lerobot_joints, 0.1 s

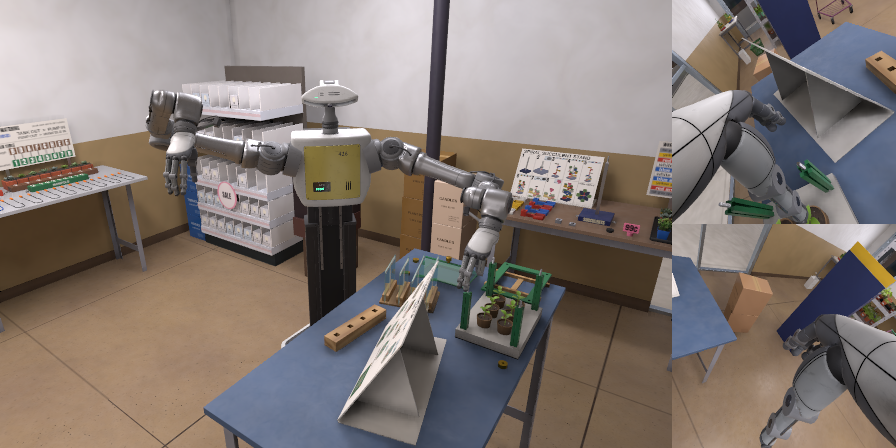R joints 56 103 -26 101 -88 83 -148, 521 -455 482, 0 0 -100, 98 -20 0, 104, tips 9 -10 133, 25 112 135, 6 113 135, -11 113 131. L joints 43 64 -32 98 82 -64 -4, 691 348 210, -1 -6 -100, -78 62 -3, 104, tips 9 10 133, 26 -113 135, 7 -113 135, -11 -44 71. Torso joints 752. Base. Camera 1819 -141 851, -93 8 -37, 10 100 -2
{"right_j1.pos": 56.3, "right_j2.pos": 103.0, "right_j3.pos": -26.3, "right_j4.pos": 101.2, "right_j5.pos": -88.1, "right_j6.pos": 82.7, "right_j7.pos": -148.3, "right_grip.pos": 100, "right_thumb_x.pos": 8.8, "right_thumb_y.pos": -10.0, "right_thumb_z.pos": 133.1, "right_index_x.pos": 24.9, "right_index_y.pos": 112.3, "right_index_z.pos": 134.9, "right_middle_x.pos": 6.5, "right_middle_y.pos": 112.7, "right_middle_z.pos": 135.3, "right_ring_x.pos": -11.4, "right_ring_y.pos": 113.1, "right_ring_z.pos": 131.3, "left_j1.pos": 43.4, "left_j2.pos": 63.9, "left_j3.pos": -31.7, "left_j4.pos": 98.4, "left_j5.pos": 81.8, "left_j6.pos": -64.2, "left_j7.pos": -3.8, "left_grip.pos": 100, "left_thumb_x.pos": 8.7, "left_thumb_y.pos": 10.2, "left_thumb_z.pos": 132.9, "left_index_x.pos": 26.0, "left_index_y.pos": -112.6, "left_index_z.pos": 134.8, "left_middle_x.pos": 7.1, "left_middle_y.pos": -112.7, "left_middle_z.pos": 135.2, "left_ring_x.pos": -10.7, "left_ring_y.pos": -43.9, "left_ring_z.pos": 70.8, "t1.pos": 751.8, "forward.pos": 0.0, "left.pos": 0.0, "turn_left.pos": 0.0}

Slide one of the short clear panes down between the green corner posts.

{"right_j1.pos": 56.2, "right_j2.pos": 103.1, "right_j3.pos": -26.3, "right_j4.pos": 101.2, "right_j5.pos": -88.1, "right_j6.pos": 82.6, "right_j7.pos": -148.3, "right_grip.pos": 100, "right_thumb_x.pos": 8.8, "right_thumb_y.pos": -9.9, "right_thumb_z.pos": 133.1, "right_index_x.pos": 24.9, "right_index_y.pos": 112.2, "right_index_z.pos": 134.9, "right_middle_x.pos": 6.5, "right_middle_y.pos": 112.7, "right_middle_z.pos": 135.4, "right_ring_x.pos": -11.4, "right_ring_y.pos": 113.0, "right_ring_z.pos": 131.4, "left_j1.pos": 46.1, "left_j2.pos": 65.4, "left_j3.pos": -30.4, "left_j4.pos": 99.4, "left_j5.pos": 84.5, "left_j6.pos": -67.3, "left_j7.pos": -3.3, "left_grip.pos": 88, "left_thumb_x.pos": 10.3, "left_thumb_y.pos": 0.4, "left_thumb_z.pos": 134.0, "left_index_x.pos": 26.0, "left_index_y.pos": -103.8, "left_index_z.pos": 135.9, "left_middle_x.pos": 7.1, "left_middle_y.pos": -102.9, "left_middle_z.pos": 135.2, "left_ring_x.pos": -10.8, "left_ring_y.pos": -43.9, "left_ring_z.pos": 70.8, "t1.pos": 752.0, "forward.pos": 0.0, "left.pos": 0.0, "turn_left.pos": 0.0}
